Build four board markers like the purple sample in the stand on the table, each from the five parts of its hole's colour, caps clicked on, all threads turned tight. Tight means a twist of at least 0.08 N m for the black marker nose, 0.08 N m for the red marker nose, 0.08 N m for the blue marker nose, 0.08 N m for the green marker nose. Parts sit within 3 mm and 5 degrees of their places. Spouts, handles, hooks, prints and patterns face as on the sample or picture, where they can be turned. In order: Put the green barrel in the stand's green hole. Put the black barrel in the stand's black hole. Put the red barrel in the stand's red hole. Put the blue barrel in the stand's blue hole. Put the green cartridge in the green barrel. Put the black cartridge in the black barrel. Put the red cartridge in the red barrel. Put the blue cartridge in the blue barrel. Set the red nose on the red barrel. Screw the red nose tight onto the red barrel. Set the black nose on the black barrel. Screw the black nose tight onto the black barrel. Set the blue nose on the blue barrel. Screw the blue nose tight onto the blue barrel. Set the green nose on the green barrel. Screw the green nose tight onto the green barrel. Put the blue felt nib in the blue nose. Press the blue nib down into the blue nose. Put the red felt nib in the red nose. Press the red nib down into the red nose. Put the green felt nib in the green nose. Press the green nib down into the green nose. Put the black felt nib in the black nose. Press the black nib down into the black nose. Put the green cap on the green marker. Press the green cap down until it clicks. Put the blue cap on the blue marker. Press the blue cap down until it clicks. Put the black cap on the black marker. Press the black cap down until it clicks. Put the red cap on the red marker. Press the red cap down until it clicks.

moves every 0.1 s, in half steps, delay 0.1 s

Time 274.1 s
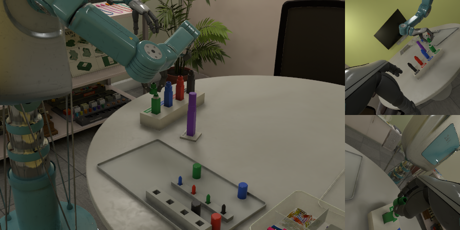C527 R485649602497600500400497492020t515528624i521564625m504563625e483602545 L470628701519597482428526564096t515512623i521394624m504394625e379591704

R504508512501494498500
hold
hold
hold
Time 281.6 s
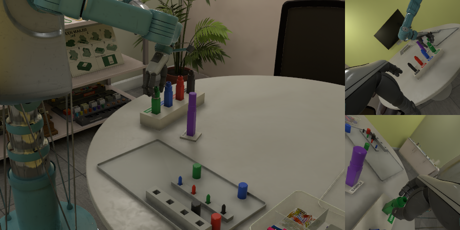C527 R486655604500600500444500417036t515521624i521572625m504572625e490585561 L470628701519597482428526564096t515512623i521394624m504394625e379590704

hold
R500502500500504500500t500501500m500499500
R500502500500510500500t500505500i500496500m500495500
R501500498500522500500
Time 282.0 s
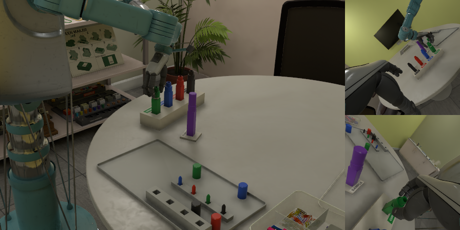C527 R486655604500600500441500419033t516523624i521571625m504570625e490586561 L470628701519597482428526564096t515512623i521394624m504394625e379590704

R499500497500536500500t500505500i500496500m500495500
R498500499500558500500t500504500i500496500m500495500
R500500500500578500500t499504500i500496500m500495500e504502458
R500500500500594500500t499500500i500496500m500495500
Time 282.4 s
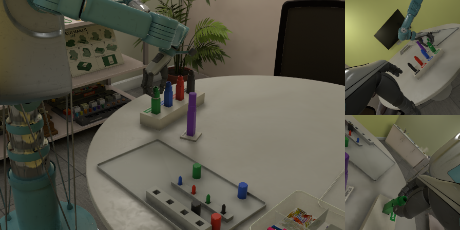C527 R486655604500600499414500449024t515527625i521566625m504564626e490587555 L470628701519597482428526564096t515512623i521394624m504394625e379591704

R498500499500604500500t500502500i500499500m500499500
R498500499501608498500t502508498i500497499m500498498e497498414
R500502500501608498500t502514496i500495498m500497498
R500502500502606501500t502516496i500492498m501495498
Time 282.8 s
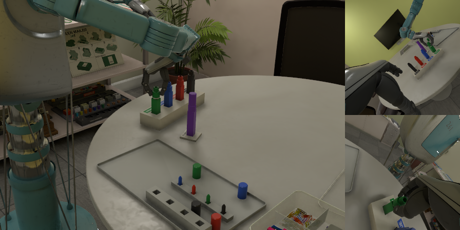C527 R486655604501600499403501524022t515528624i521565625m504564625e489586538 L470628701519597482428526564096t515512623i521394624m504394625e379591704

R498500499503606499500m501494498
R498500499501608498500e480476410
R498500499501606498500
R498500499503594499500t502514496
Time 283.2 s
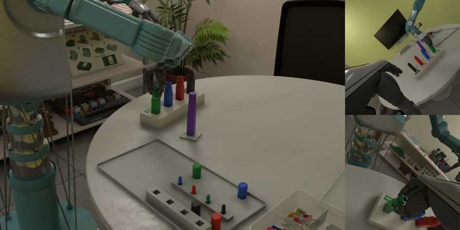C527 R486655604501600498449502586021t515529624i522565625m504564625e485583520 L470628701519597482428526564096t515512623i521394624m504394625e379591704

R497502501503580499500
R497500501500574500500
R497500501500572500500
R499500502502570501500
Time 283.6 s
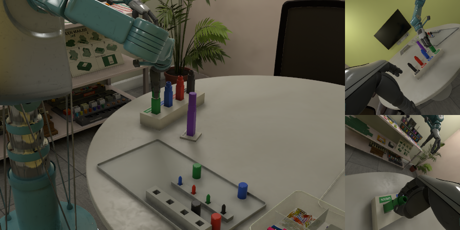C527 R485655604500600499503501600021t515529624i522565625m504564625e482581513 L470628701519597482428526564096t515512623i521394624m504394625e379591704

R499500502501572498500
R499500502501582498500
R501500503501592498500
R503500502501600498500
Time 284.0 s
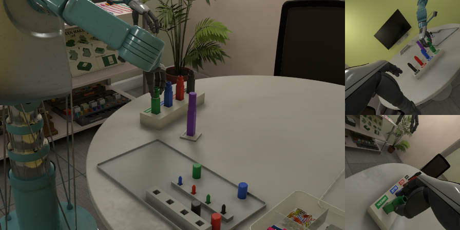C527 R485655604500600499558501582021t515529624i522565625m504564625e480588514 L470628701519597482428526564096t515512623i521394624m504394625e379591704

R503500502500606500500
R502500501500610500500
R502500501498608499500t503514496i499491497
R500500500498594499500e485564587
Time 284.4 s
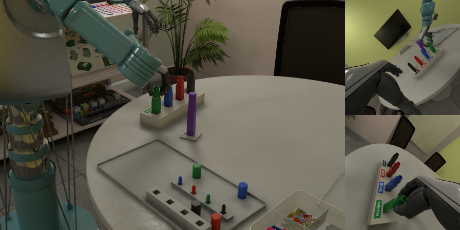C527 R486655604500600500598500517021t515529624i522565625m504564625e477605528 L470628701519597483428526564096t515512623i521394624m504394625e379591704

R499500502498576499500
R499500502498546499500
hold
hold
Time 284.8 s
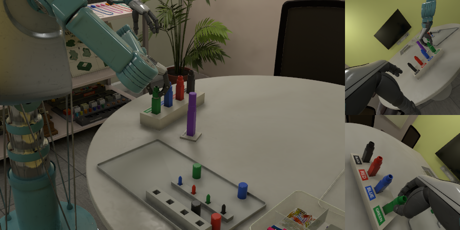C527 R486655604500600500598500481021t516529624i521565625m504564625e475611537 L470628701519597482428526564096t515512623i521394624m504394625e379591704

hold
R500500500
Rt502512497i499493498m500495499
R500500500500498500500t501505499i500497499m500498499
R500500500500494500500t500499500i500501500m500501500
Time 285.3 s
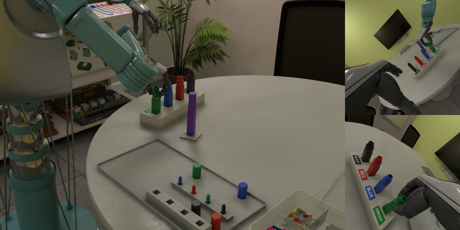C527 R486655604500600500598500482022t516528625i521566625m504564626e475611537 L470628701519597482428526564096t515512623i521394624m504394625e379591704

R500500500500486500500
R500500500500478500500t500499500i500501500m500502500
R500500500500460500500t500498500i500502500m500502500
R500500500500438500500t500495500i500504500m500505500
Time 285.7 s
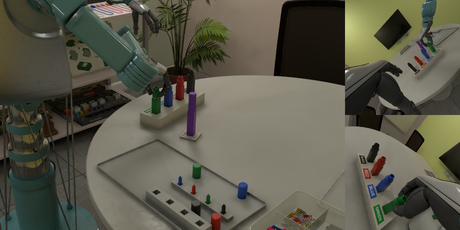C527 R486655605500600500600500500026t516526625i521568625m504566626e476608533 L470628701519597482428526564096t515512623i521394624m504394625e379591704

R501500498500416500500t499495500i500505500m500506500e519438427
R498500499499400502500i500503500
R497500498499392502500
R497500498501392503500
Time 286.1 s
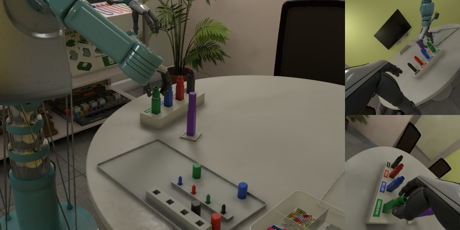C527 R485655604500600498570501571035t515522625i521572625m504572626e479594517 L470628701519597482428526564096t515512623i521394624m504394625e379591704

R498498499501398503500e511428460
R500500500501406503500e518432485
R503500499502414501500e525436506
R503498499503426502500e525446517
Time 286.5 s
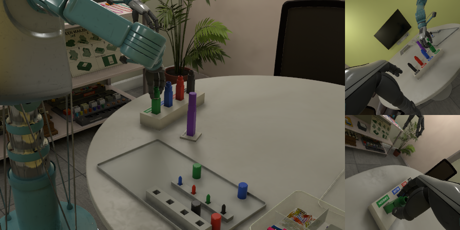C527 R485656604500600498517501599035t515522625i521572625m504572626e482580513 L470628701519597482428526564096t515512623i521394624m504394625e379591704

R504498500502434501500e524460526
R504498500500438500500
R503500499500434500500
R500500500499428502500
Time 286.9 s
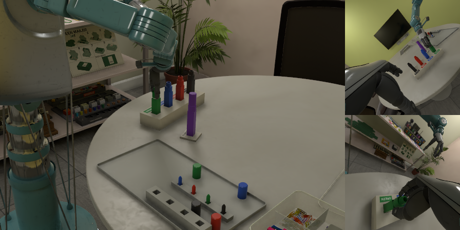C527 R486655604501600499470501595035t515522625i521572625m504572626e486575518 L470628701519597482428526564096t515512623i521394624m504394625e379591704

R499498502499426502500
R497498501501414503500e518514555
R498500499502400501500
R502500501500392500500
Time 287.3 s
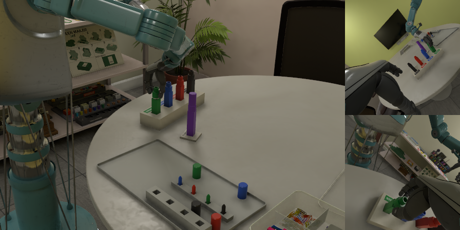C527 R485655604500600500419500559035t515522625i521572625m504572626e490578530 L470628701519597483428526564096t515512623i521394624m504394625e379591704

R502500501500390500500e517508599
R500500500500390500500
R501500498498390499500
R503502499498388499500
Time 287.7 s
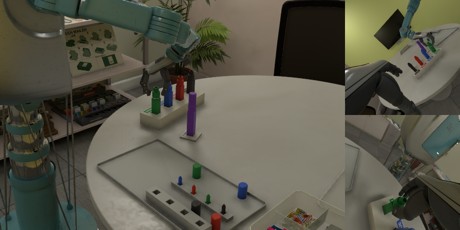C527 R486655604499600500401499483035t515522625i521572625m504572626e492580550 L470628701519597483428526564096t515512623i521394624m504394625e379591704

R502502501498390499500e496494580
R502500501499406497500
R502500501499428497500
R502500501498456499500
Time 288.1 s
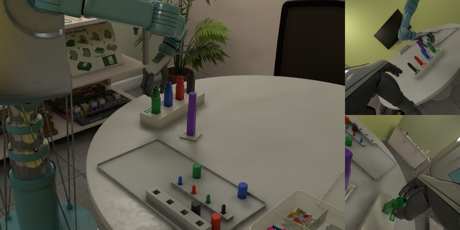C527 R486655604500600500435500424035t515522625i521572625m504572626e491579562 L470628701519597482428526564096t515512623i521394624m504394625e379591704

hold
hold
R500502500501504498500t500503500i500499500m500498500
R498502499501510498500t500507500i500495500m500494500
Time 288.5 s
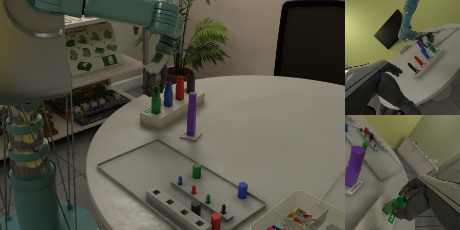C527 R486655604500600499440500420035t515522625i521572625m504572626e491579563 L470628701519597482428526564096t515512623i521394624m504394625e379591704

R498500499500522500500
R501500498500536500500t500505500i500495500m500494500
R501500498500558500500t500505500i500495500m500494500e504500470
R500500500500580500500t500501500i499500500m500499500
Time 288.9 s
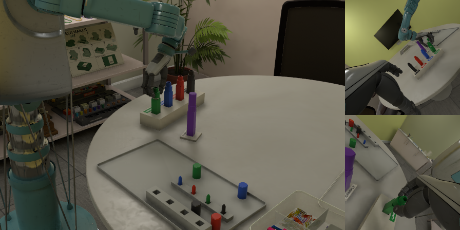C527 R486655604500600499421500439023t515528625i521566625m504565626e492580560 L470628701519597482428526564096t515512623i521394624m504394625e379591704

R500500500500594500500t501506498i499498499m500499499
R498500499502602501500t501512496i500495498m500497498e501500421
R498500499503606499500t502515496i500492498m500495498
R498500499501606498500i500492498m500495498
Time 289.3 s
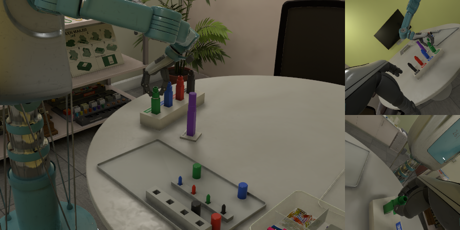C527 R486655604500600500400500508021t515530624i521566625m504565626e492580544 L470628701519597482428526564096t515512623i521394624m504394625e379590704

R498500499500606500500i499491498m500494498e490488409
R500500500500606500500
R500500500501604498500t502513496
R498500499501600498500
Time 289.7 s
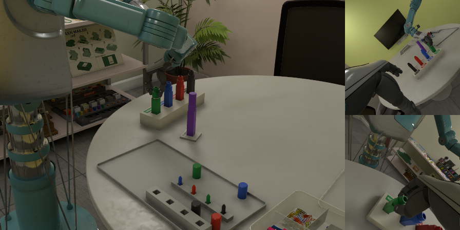C527 R486655604501600498435502576020t515530624i521565625m504564625e489577526 L470628701519597482428526564096t515512623i521394624m504394625e379591704

R497500501503586499500
R499500502503570499500
R499500502501562498500
R497500501500560500500
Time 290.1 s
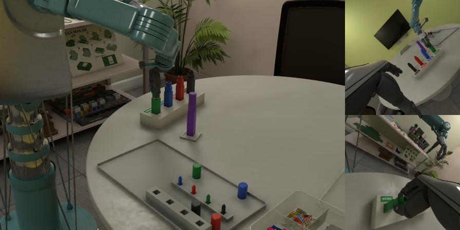C527 R485655604501600499490501600020t515530624i521565625m504564625e486575517 L470628701519597482428526564096t515512623i521394624m504394625e379591704

R497500501502560501500
R500500500500562500500
R502500501500566500500
R501500503500580500500
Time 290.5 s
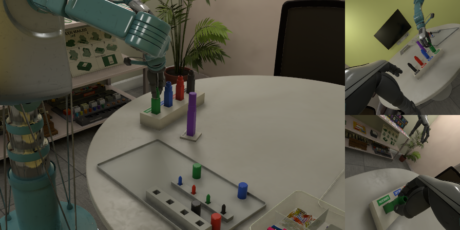C527 R485656604500600499537501593020t515530624i521565625m504564625e483579514 L470628701519597482428526564096t515512623i521394624m504394625e379591704

R501500503501594498500
R503500502501604498500e503554544
R503500502501606498500
R502498501499608497500
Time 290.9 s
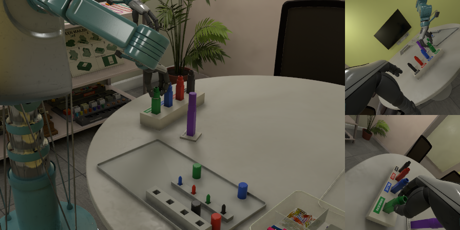C527 R486655604500600500586500552020t515530624i521565625m504564625e483590522 L470628701519597482428526564096t515512623i521394624m504394625e379591704

R500500500498606499500e499564591
R500500500498590499500
R500500500498570499500
R500500500498542499500
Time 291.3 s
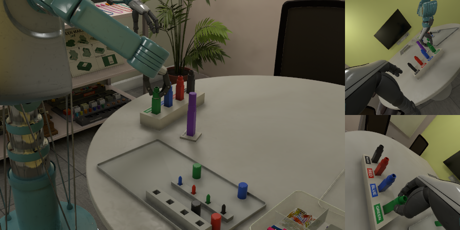C527 R486655604500600500599500484020t515530624i521565625m504564625e482601538 L470628701519597482428526564096t515512623i521394624m504394625e379591704

hold
hold
R500500500499500502500
hold
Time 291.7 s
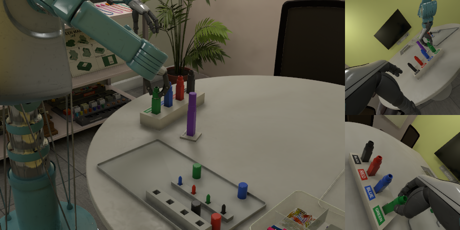C527 R486655604500600500598500481020t515530624i521565625m504564625e482602540 L470628701519597482428526564096t515512623i521394624m504394625e379591704

R500500500500500500500
Rt501511497i500493498m501496498
R500500500500496500500t500504499i500497499m500498499
R500500500500492500500t500499500i500501500m500501500
R500500500500486500500t500499500
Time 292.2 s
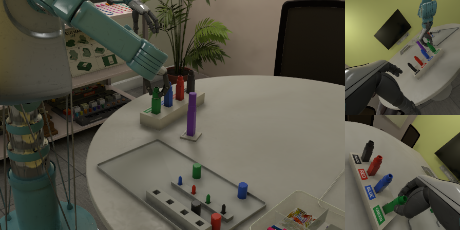C527 R486655604500600500599500483022t515529624i521566625m504565625e482602539 L470628701519597482428526564096t515512623i521394624m504394625e379591704

R500500500500478500500t500499500i500502500m500502500
R500500500500458500500t500498500i500502500m500503500e511472467
R500500500500436500500t500495500i500505500m500506500
R500500500500414500500t500494500
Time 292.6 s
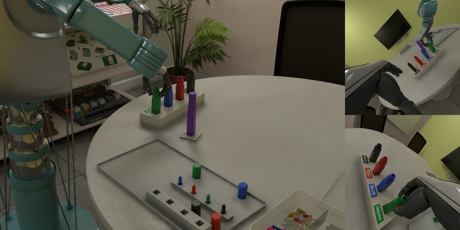C527 R486655604500600499600500507027t515526624i521568625m504568625e484597532 L470628701519597482428526564096t515512623i521394624m504394625e379591704

R498500499499400502500t500496500
R497500498501394503500
R498500499501394503500e496432437
R499500497501402503500
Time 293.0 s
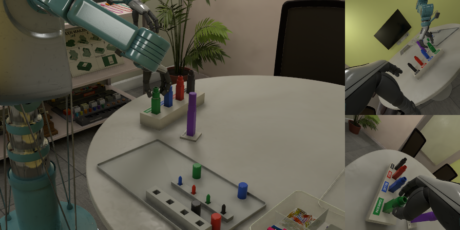C527 R485656604500600499570501572035t515522624i521572625m504572626e483584517 L470628701519597482428526564096t515512623i521394624m504394625e379591704

R501498498502412501500
R500500500502420501500e512458500
R502500501502430501500
R503498499502438501500
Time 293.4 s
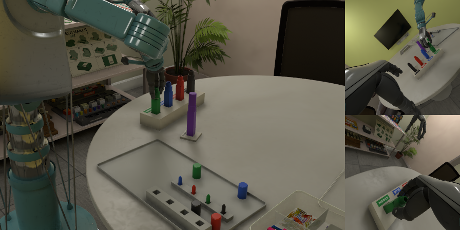C527 R485656604500600499514501599035t515522624i521572625m504572626e485575516 L470628701519597482428526564096t515512623i521394624m504394625e379591704

R501500498500440500500
R500500500500438500500
R500500500499434502500e509512527
R499498502499432502500e507528527
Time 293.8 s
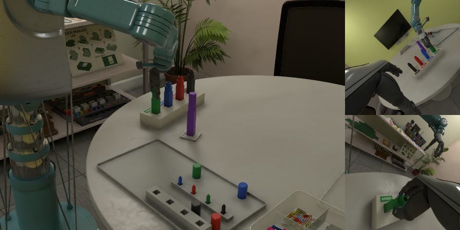C527 R486656604501600499469501595035t515522624i521572625m504572626e488574520 L470628701519597482428526564096t515512623i521394624m504394625e379590704

R497500501500424500500
R498500499500408500500
R500500500500396500500
R502500501499392502500
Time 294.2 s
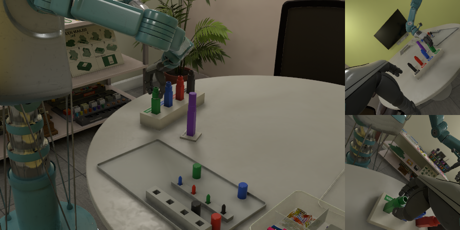C527 R486655604500600499420501560035t515522624i521572625m504572626e490579532 L470628701519597483428526564096t515512623i521394624m504394625e379591704

R502500501499392502500e513508597
R502500501500392500500
R503500499499390497500
R503500499499390497500e500492584
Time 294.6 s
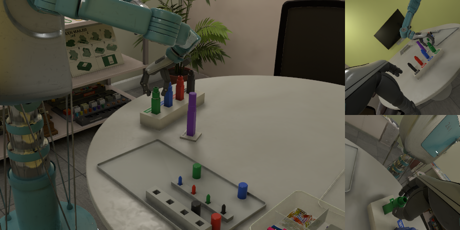C527 R486655604499600500401499485035t515522624i521572625m504572626e492581551 L470628701519597483428526564096t515512623i521394624m504394625e379591704

R502500501498400499500
R502500501498420499500e495486553
R503502499498446499500
R503500499499474497500
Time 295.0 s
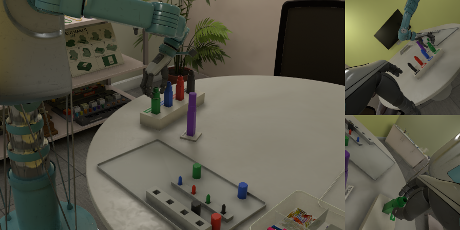C527 R486655604500600500431499428035t515522624i521572625m504572626e491579563 L470628701519597482428526564096t515512623i521394624m504394625e379590704

R500500500
R500500500500500500500
hold
hold
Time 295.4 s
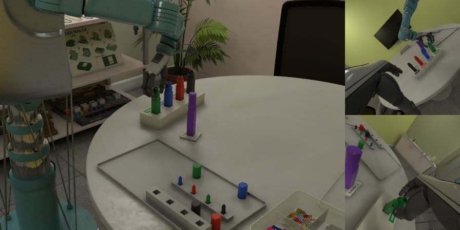C527 R486655604500600499436500423035t515522624i521572625m504572626e491579563 L470628701519597482428526564096t515512623i521394624m504394625e379590704

R500500500500504500500t500506500i500495500m500494500
R500500500500510500500
R500500500500522500500i500495500m500494500
R500500500500536500500t500505500i500495500m500494500
